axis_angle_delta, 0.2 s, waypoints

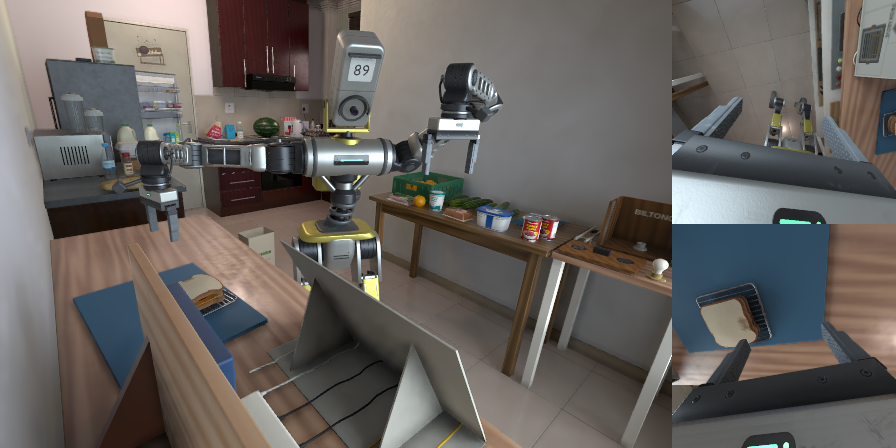R 224 -553 175, 0 0 -100, -80 -60 0, 100. L 425 151 368, 0 0 -100, 0 -100 0, 110. Base. Camera 1183 -336 517, -91 25 -33, 25 97 3

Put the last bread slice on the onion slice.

done
